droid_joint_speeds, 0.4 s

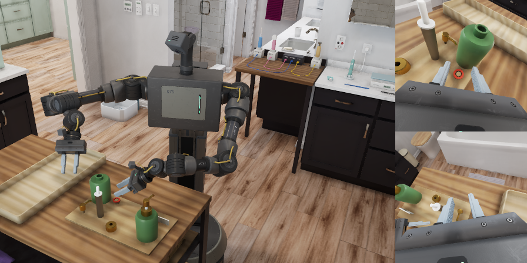R joints 74 63 -54 114 -74 -26 -59, 608 -386 218, 72 12 -68, 16 -99 0, 34. L joints 56 -4 -56 76 -56 -18 -128, 526 -220 81, 8 -83 -56, -99 -10 0, 50. Torso joints 738. Base. Camera 1793 207 1078, -88 -7 -48, -10 99 4

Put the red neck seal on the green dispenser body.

[0.00, 0.00, 0.00, 0.00, 0.00, 0.00, 0.00, 0.69, -0.08, -0.04, -0.10, -0.19, 0.17, 0.06, -0.20, 0.54, 0.000, 0.000, 0.000, 0.000]
